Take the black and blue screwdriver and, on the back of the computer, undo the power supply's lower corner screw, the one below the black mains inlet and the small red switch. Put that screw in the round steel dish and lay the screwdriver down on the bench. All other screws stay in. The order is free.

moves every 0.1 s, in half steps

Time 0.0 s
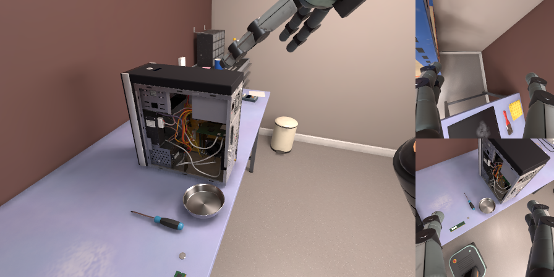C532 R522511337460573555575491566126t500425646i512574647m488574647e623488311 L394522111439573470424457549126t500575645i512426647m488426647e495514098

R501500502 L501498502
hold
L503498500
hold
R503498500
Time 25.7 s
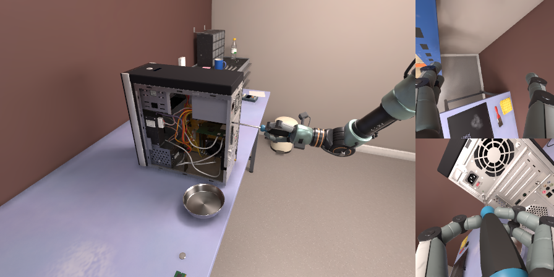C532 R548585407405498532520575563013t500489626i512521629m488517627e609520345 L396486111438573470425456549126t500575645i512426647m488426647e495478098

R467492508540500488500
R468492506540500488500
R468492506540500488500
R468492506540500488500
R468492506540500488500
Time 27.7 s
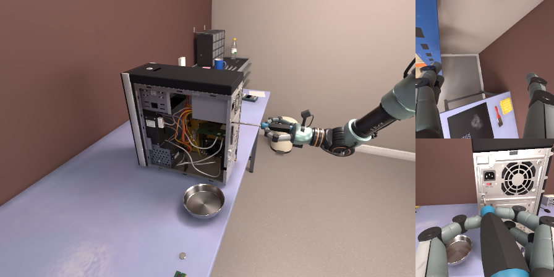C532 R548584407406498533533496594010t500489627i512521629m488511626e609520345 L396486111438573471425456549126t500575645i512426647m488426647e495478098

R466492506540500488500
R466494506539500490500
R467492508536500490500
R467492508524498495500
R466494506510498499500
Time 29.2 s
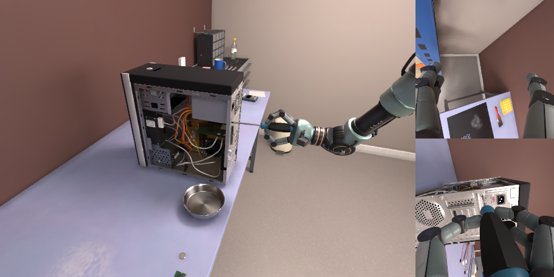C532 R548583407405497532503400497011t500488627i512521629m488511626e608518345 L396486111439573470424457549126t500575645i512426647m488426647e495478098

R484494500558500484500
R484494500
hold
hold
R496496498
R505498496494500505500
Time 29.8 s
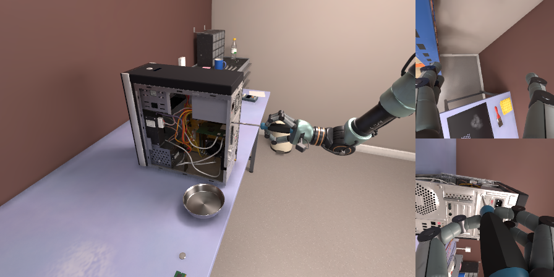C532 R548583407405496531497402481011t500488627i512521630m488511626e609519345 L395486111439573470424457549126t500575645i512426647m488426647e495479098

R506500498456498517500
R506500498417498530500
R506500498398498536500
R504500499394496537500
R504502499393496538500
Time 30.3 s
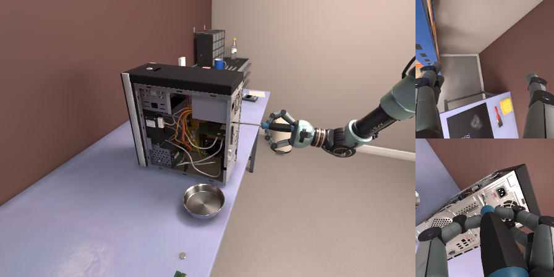C532 R549584407406495533521415549010t500489628i512521630m488511627e609520344 L395486112439573470424457549126t500575645i512426647m488426647e495479098

R502502499394496537500
R500502500393496535500
R500502500393496535500
R500504497394496537500
R502504496393496538500
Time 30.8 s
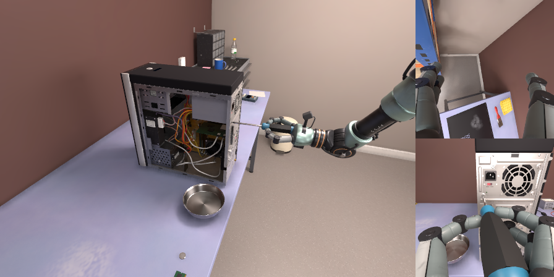C532 R549585407406496533533505594010t500489628i512521630m488511627e610521343 L394486112439573470424457549126t500575645i512426647m488426647e494479098

R502502496396496536500
R502500496393496535500
R499498496391496537500 L502498499
R499498496396496536500
R499498496393494535500
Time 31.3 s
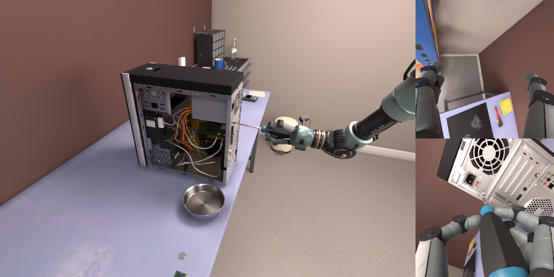C532 R549585406406497533512589543010t500489628i512521630m488511627e610520343 L395486112439573470424457549126t500575645i512426647m488426647e495478098

R502498496394494534500
R502498496394496537500
R499496496394496537500
R499494496396496536500
R500494497393494535500
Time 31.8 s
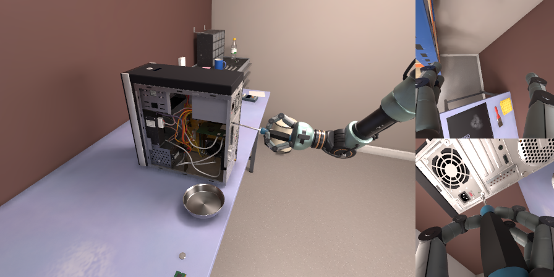C532 R548585405405497531480583448010t500489628i512521630m488511627e610520344 L395486112439573470424457549126t500575645i512426647m488426647e495478098

R502496499396494536500
R502494499396496536500
R502494499396496536500
R502494499394496537500
R503496500393496535500
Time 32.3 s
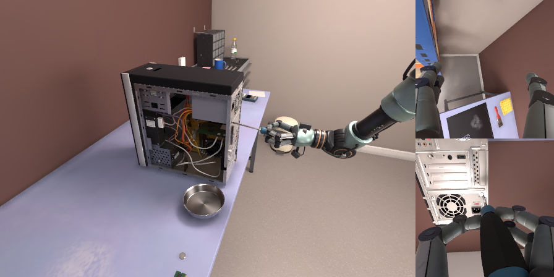C532 R548584405405495531469493405010t500489628i512521630m488511627e610520343 L395486112439573470424457549126t500575645i512426647m488426647e495478098

R504496502394494537500
R503496503396494536500
R501496502426496525500
R502498499467498511500
R502498499
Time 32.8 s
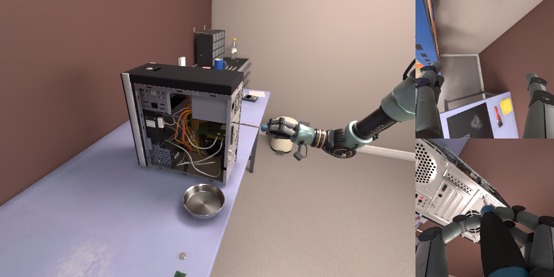C532 R549583405405494531484425436010t500489628i512521630m488511627e610521343 L395486112439573470424457549126t500575645i512426647m488426647e495478098

hold
hold
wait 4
R500498500
R498498504
R494498505
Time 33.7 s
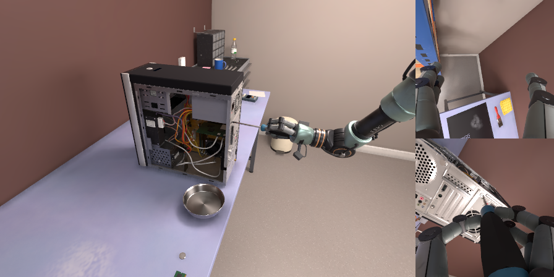C532 R549583406405494531484425436010t500489628i512521630m488511627e609521343 L395486112439573470424457549126t500575645i512426647m488426647e495478098

R493498504
R491498502500502500500
hold
hold
hold
R495500504
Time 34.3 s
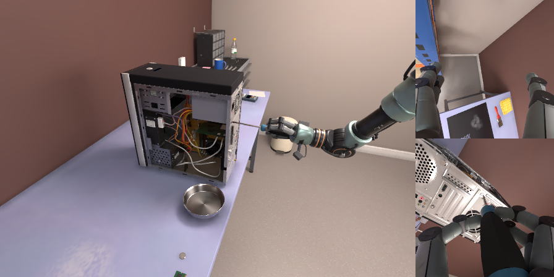C532 R549583406405494532483425436010t500489627i512521630m488511627e609521344 L395486111439573470424457549126t500575645i512426647m488426647e495478098

R498500501
R502498499
R504498499i500489495m500497499
hold
hold
hold
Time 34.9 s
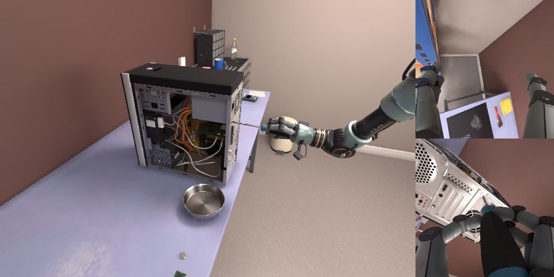C532 R549583406405494532483425436010t500489628i512521630m488511627e609521344 L394486112439573470424457549126t500575645i512426647m488426647e495478098

hold
hold
hold
R503500497
hold
hold
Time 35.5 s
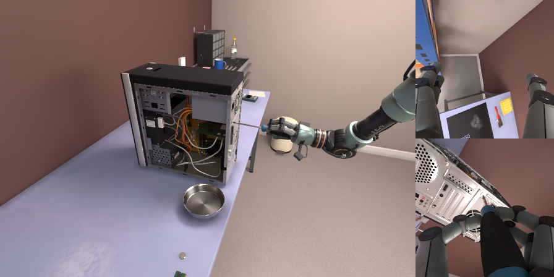C532 R549584406405494532483425436010t500489628i512521630m488511627e610521343 L395486112439573470424457549126t500575645i512426647m488426647e495478098

hold
R503500500
R501504502
R497502500
R493498501
R491498502
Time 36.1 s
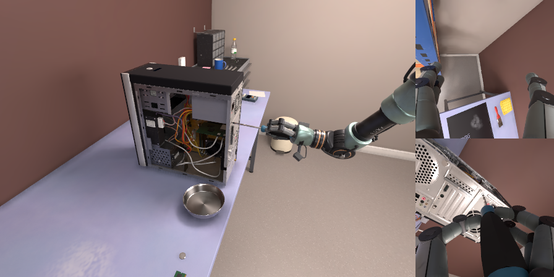C532 R549584406405494532483425436010t500489628i512521630m488511627e610522343 L395486112439573470424457549126t500575645i512426647m488426647e495478098

R491498502
hold
hold
hold
R494498500545502485500
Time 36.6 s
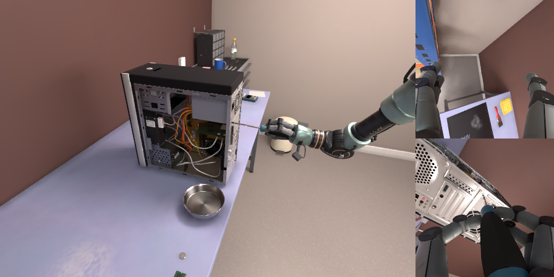C532 R548584406405494532483425436010t500489628i512521630m488511627e609522343 L395486111439573470424457549126t500575645i512426647m488426647e495478098

R494500500588504470500
R494500500606504463500
R494500500607506462500
R494500500606506463500
R494500500609506463500
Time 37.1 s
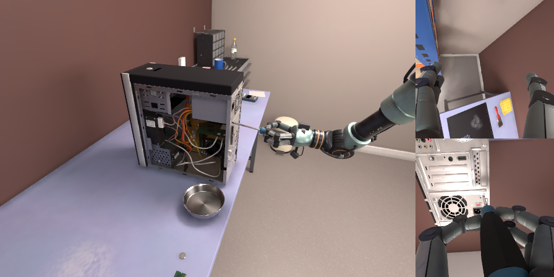C532 R548585406405495531468512406010t500489628i512521630m488511627e609522343 L395486111439573470424457549126t500575645i512426647m488426647e495478098

R494500502607506465500
R494500502609506463500
R494500502606506463500
R494500502609506463500
R494500502609506463500
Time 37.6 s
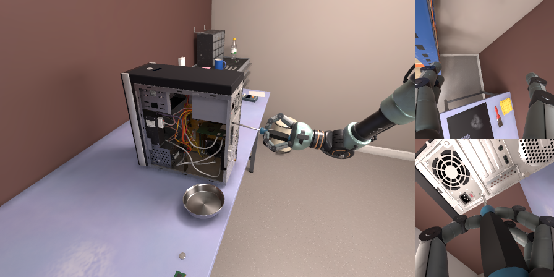C532 R548585406405496531484592464010t500489628i512521630m488511627e609523343 L395486111439573470424457549126t500575645i512426647m488426647e495478098

R495498504609506463500
R495498504606506463500
R495498504609506463500
R494498502609504463500
R494496502607504465500
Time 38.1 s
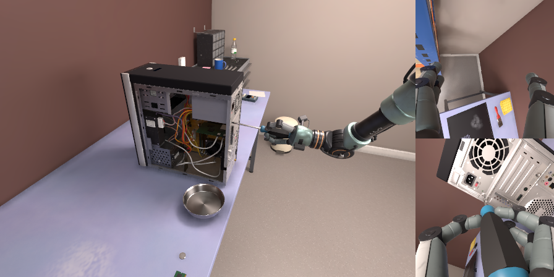C532 R548586406405496532517579559010t500489628i512521630m488511627e609523343 L395486111439573470424457549126t500575645i512426647m488426647e495478098

R494496502607506465500
R494496502609506463500
R494494502609506463500
R494494502607504465500
R493496501609504463500
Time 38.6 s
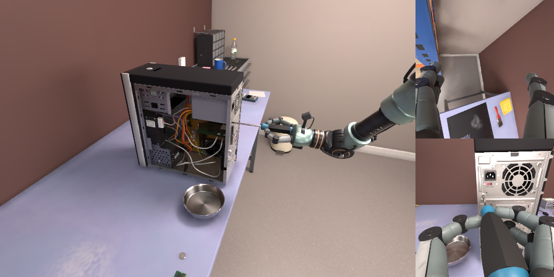C532 R549585407406495533533486593010t500489628i512521630m488511627e609522343 L395486111439573470424457549126t500575645i512426647m488426647e495478098

R493496501609506463500
R493494501607506465500
R492494499609506463500
R492496499610506462500
R492496499606504463500
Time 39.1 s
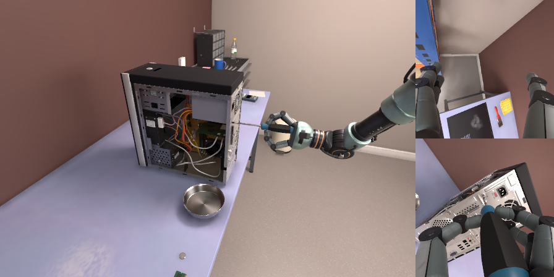C532 R548584407406494533517407532010t500489628i512521630m488511627e609522343 L395486111439573470424457549126t500575645i512426647m488426647e495478098

R492496499609504463500
R493496501578504474500
R493498501535502488500
hold
hold
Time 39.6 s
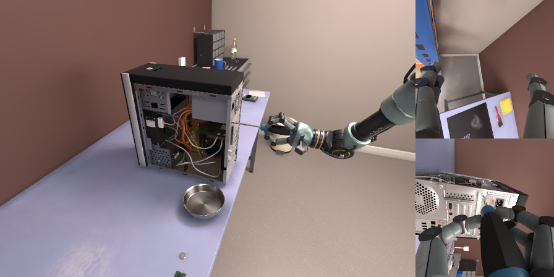C532 R548584406406494532499402478010t500489628i512521630m488511627e609523343 L395486111439573470424457549126t500575645i512426647m488426647e495478098

R502498499
R507496496491498502500
R507498496454498514500
R506498498413496528500
R504498499397496534500
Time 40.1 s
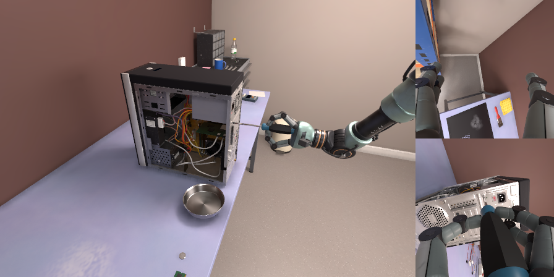C532 R549584406406495533513403522010t500489628i512521630m488511627e610521343 L394486112439573470424457549126t500575645i512426647m488426647e495478098

R506498500394496534500
R503498500393496535500i500490496
R500498500393496535500
R500500500394496534500
R502500499394496534500
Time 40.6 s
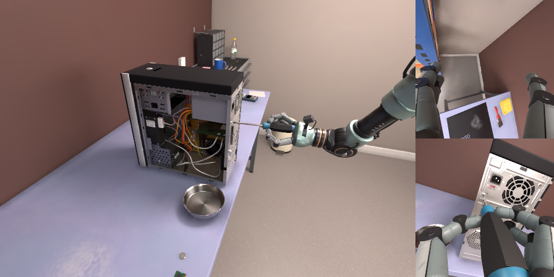C532 R550584406406497533533474591010t500489628i512521630m488511627e609519344 L394486112439573470424457549126t500575645i512426647m488426647e495478098

R500498497393496535500
R500498497394498537500
R500500497394498537500
R503500497391496537500
R502498499393496535500
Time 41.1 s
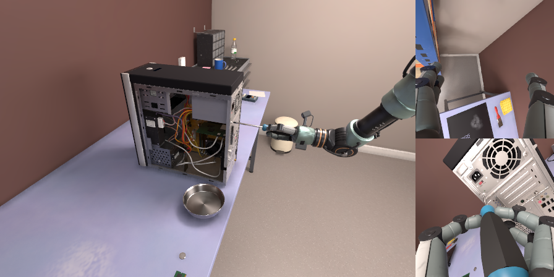C532 R550585406405498532521572567010t500489628i512521630m488511627e609519344 L395486112439573470424457549126t500575645i512426647m488426647e495478098

R500498497396498536500
R499498496394498537500
R502498496396496536500
R500498497396496536500
R502498499393498535500
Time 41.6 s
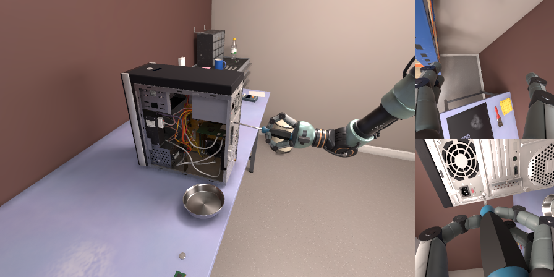C532 R549584405405498532489596475010t500489628i512521630m488511627e609519344 L395486112439573470424457549126t500575645i512426647m488426647e495478098

R500496497391496537500
R500496497396496536500
R502496499396498536500
R502496499396496536500
R502496499393496535500
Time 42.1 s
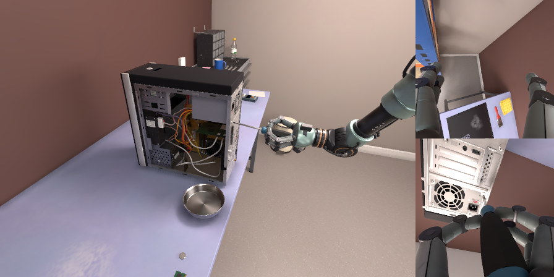C532 R549584405405497531469524408010t500489628i512521630m488511627e609519344 L394486112439573470424457549126t500575645i512426647m488426647e495478098

R503498500393496535500
R501498502393496535500
R501496502396498536500
R500496500396498536500
R502498499428498524500
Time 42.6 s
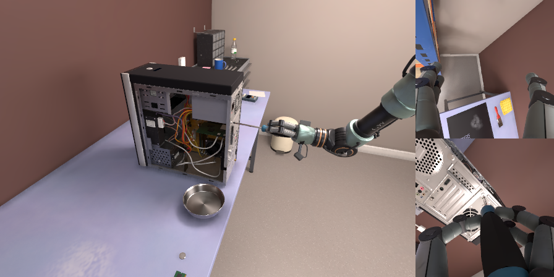C532 R549583406405496532480430431010t500489628i512521630m488511627e609519344 L395486112439573470424457549126t500575645i512426647m488426647e495478098

R502498499471498509500
R502498499494500502500
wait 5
R500498500
hold
hold
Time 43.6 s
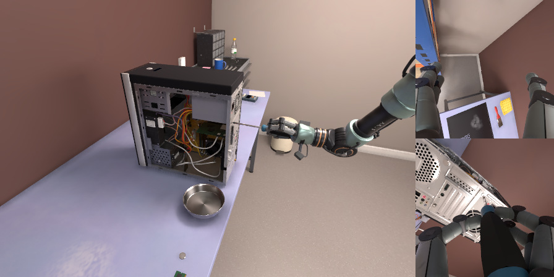C532 R549583406405496532481426436010t500489628i512521630m488511627e609519344 L395486112439573470424457549126t500575645i512426647m488426647e495478098

R499498498
R497500500
R493500501
R491498502
R493498501
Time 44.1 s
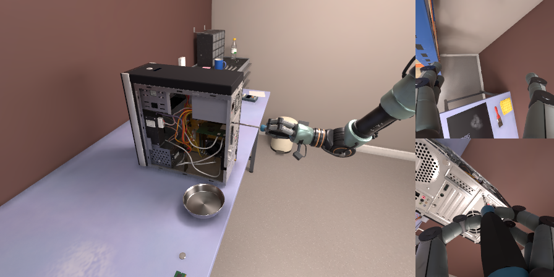C532 R548584406405496532481426436010t500489628i512521630m488511627e609519344 L395486111439573470424457549126t500575645i512426647m488426647e495478098

hold
hold
hold
R494498500545500485500
R494498500587502469500
R494498500606502463500m500496498
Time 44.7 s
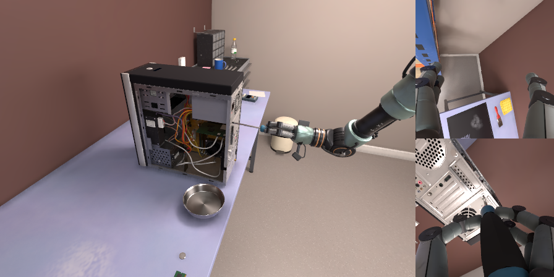C532 R548584406405496532474452416010t500489628i512521630m488511627e609519344 L395486111439573470424457549126t500575645i512426647m488426647e495478098

R494500500604502464500
R493500501607504465500
R493500501609504463500
R493500501609504463500
R493500501609504463500
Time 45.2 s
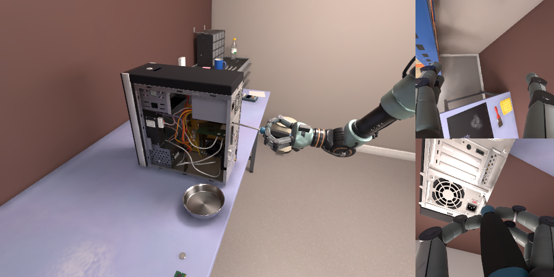C532 R548584406405497532472552419010t500489628i512521630m488511627e609519344 L395486111439573470424457549126t500575645i512426647m488426647e495478098

R494498502607502465500
R494498502609502463500
R494498502609504463500
R493498501607504465500
R494498502607504465500
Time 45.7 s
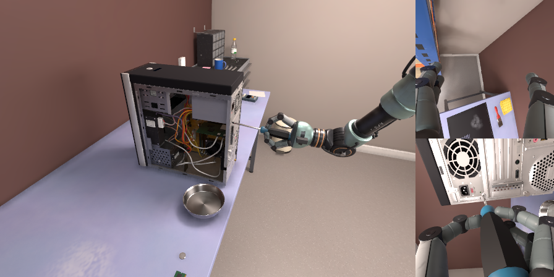C532 R548585406405498532499600503010t500489628i512521630m488511627e609519344 L395486111439573470424457549126t500575645i512426647m488426647e495478098

R494496502604502464500
R494496502609502463500
R494496502609502463500
R493496501609504463500
R493496501609504463500
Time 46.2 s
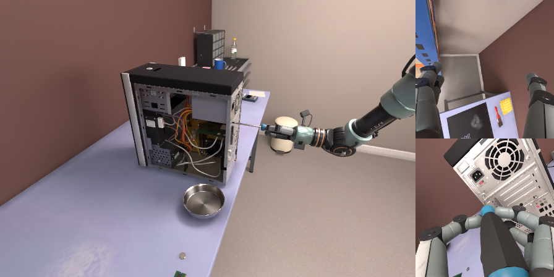C532 R549585407406498533528548583010t500489628i512521630m488511627e609519345 L395486112439573470424457549126t500575645i512426647m488426647e495478098

R493496501609502463500
R493496501609502463500
R493496501609502463500
R493494501604502464500
R493494501606502463500
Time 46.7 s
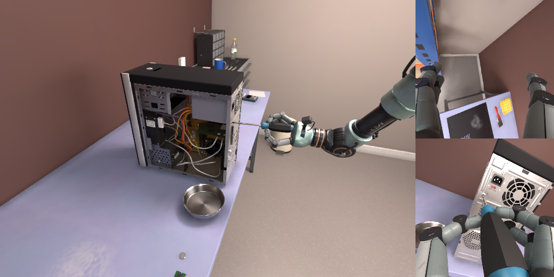C532 R549584407406497534530448580010t500489628i512521630m488511627e609519344 L395486111439573470424457549126t500575645i512426647m488426647e495478098

R492496499609502463500
R492496499607502465500
R492496499606502463500
R492496499604502464500
R492496499575502474500
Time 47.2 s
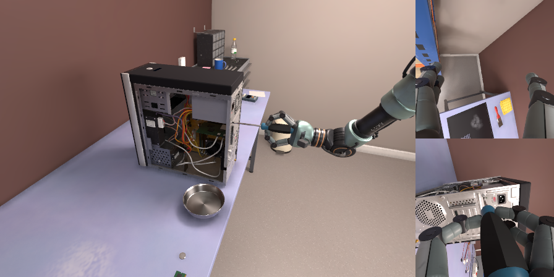C532 R549584406406496533503400496010t500489628i512521630m488511627e609520344 L395486111439573470424457549126t500575645i512426647m488426647e495478098

R492496499532500488500
hold
R493498501
hold
hold
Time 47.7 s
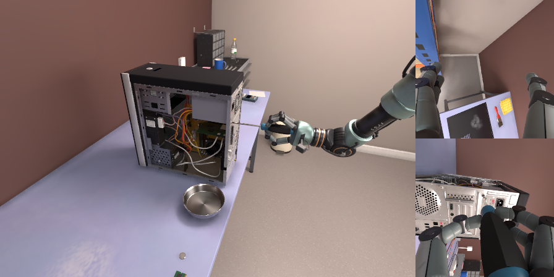C532 R549584406406496533498402483010t500489628i512521630m488511627e609519344 L395486111439573470424457549126t500575645i512426647m488426647e495478098

R497498500
R506498498
R507498496470498511500
R506498498426498525500
R504498499401498533500
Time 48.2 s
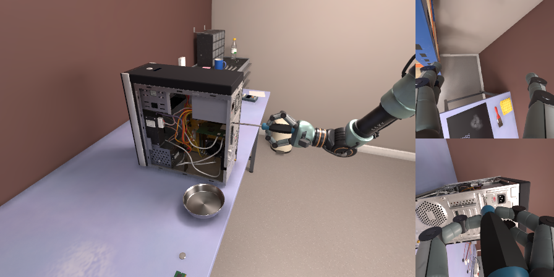C532 R549584406406497533510402517010t500489628i512521630m488511627e609519344 L394486112439573470424457549126t500575645i512426647m488426647e495478098

R503500500394496537500
R503500500393496538500
R503500500394496537500
R502500499393496535500
R502500499393496535500
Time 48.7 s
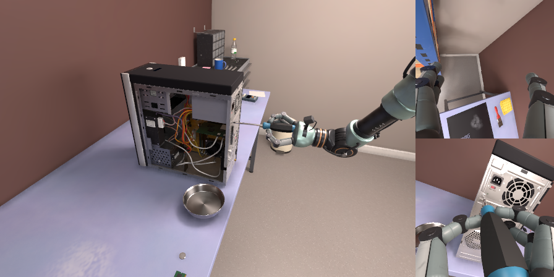C532 R550584406406497533532469590010t500489628i512521630m488511627e609519344 L395486112439573470424457549126t500575645i512426647m488426647e495478098

R502500499394496537500
R502500499396498536500
R502500499393498535500
R500500497393496535500
R500500497391496537500
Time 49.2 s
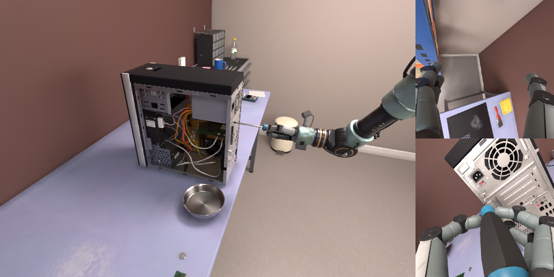C532 R550585406405498533523567570010t500489628i512521630m488511627e610519344 L395486112439573470424457549126t500575645i512426647m488426647e495478098

R500498497394496537500
R500498497394496537500
R500498497393496535500
R502498499394498534500
R502498499393498535500
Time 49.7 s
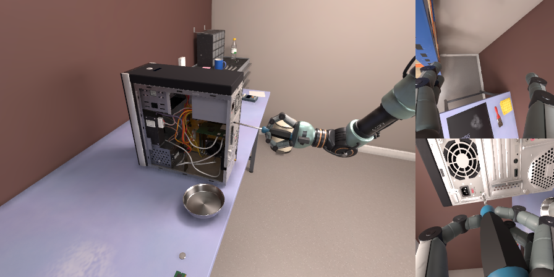C532 R549585406405498532491597480010t500489628i512521630m488511627e609519344 L395486112439573470424457549126t500575645i512426647m488426647e495478098

R500498497394496537500
R500496497396496536500
R502496499396496536500
R502496499394496537500
R502496499396496536500
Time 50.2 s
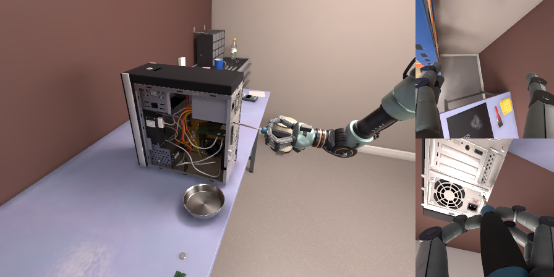C532 R549584405405496531469529409010t500489628i512521630m488511627e610520344 L395486112439573470424457549126t500575645i512426647m488426647e495478098

R502496499394496534500
R503496500393496535500
R503498500393496535500
R503498500396498536500
R501498502416498528500
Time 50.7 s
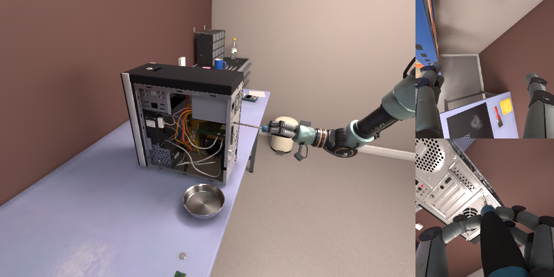C532 R550584406405496532479433429010t500489628i512521630m488511627e610520344 L395486112439573470424457549126t500575645i512426647m488426647e495478098

R500498500457498514500
hold
hold
R499498498
R496498498500500500500
